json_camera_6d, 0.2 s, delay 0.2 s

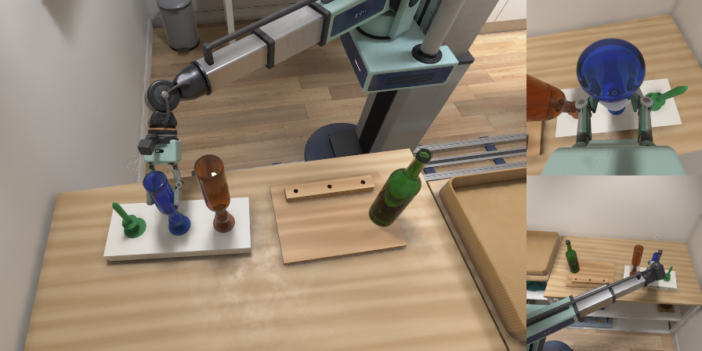R -227 53 740, -1 99 10, -100 -1 2, 48. Camera 854, -1 -53 -85
{"arm": {"position": [-0.227, 0.053, 0.740], "rotation": [-0.017, 0.104, -0.994, -1.000, -0.010, 0.016], "gripper": 0.048}}

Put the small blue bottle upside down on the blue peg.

{"arm": {"position": [-0.227, 0.056, 0.745], "rotation": [-0.017, 0.105, -0.994, -1.000, -0.009, 0.016], "gripper": 0.039}}
